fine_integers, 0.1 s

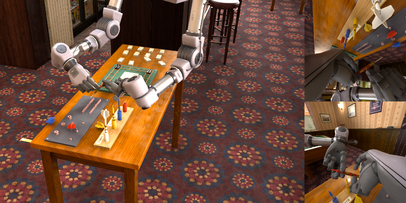R 441 12 206, -52 40 -76, 51 86 10, 10, tips 15 29 109, 22 64 110, 5 43 74, -11 40 66, -27 37 59. L 405 20 223, 13 -98 12, 52 17 84, 3, tips 15 -37 124, 21 -55 125, 5 -55 125, -12 -42 56, -28 -39 51. Base. Camera 1235 1061 940, -63 -58 -52, -69 73 2
44102,1153,20575,-6099,-23842,-3578,960,1542,2886,10850,2240,6373,10959,500,4319,7399,-1134,4044,6567,-2701,3742,5941,40485,2035,22336,13715,4950,-3555,273,1478,-3737,12378,2117,-5545,12519,500,-5476,12478,-1168,-4204,5648,-2759,-3942,5092,0,0,0

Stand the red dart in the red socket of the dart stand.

44089,1164,20574,-6098,-23842,-3579,984,1522,2850,10847,2245,6418,10948,500,4326,7371,-1152,4042,6579,-2724,3735,5957,39251,2642,20967,13648,5224,-3671,0,1594,-4868,12004,2064,-4884,12279,500,-4979,12227,-1145,-4128,5697,-2726,-3912,5166,-7,2,0
